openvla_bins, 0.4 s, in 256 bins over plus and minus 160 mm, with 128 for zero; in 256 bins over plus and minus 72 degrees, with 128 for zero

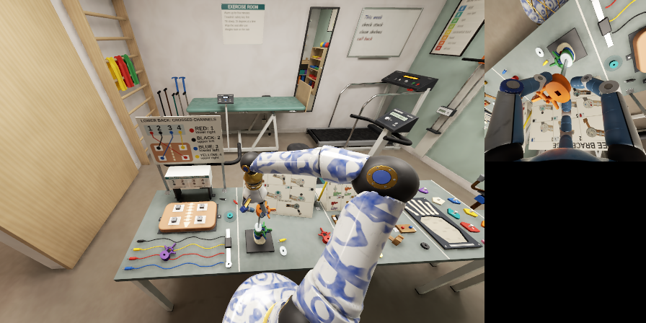R 62 202 681, 13 79 61, -52 -47 72, 41, tips 0 -32 147, 16 9 143, -29 20 147. Base. Camera 852, 0 -79 -61

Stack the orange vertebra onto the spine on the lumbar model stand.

128 135 133 128 128 128 46 128 128 128 128 128 128 128 128 128 128 128 128
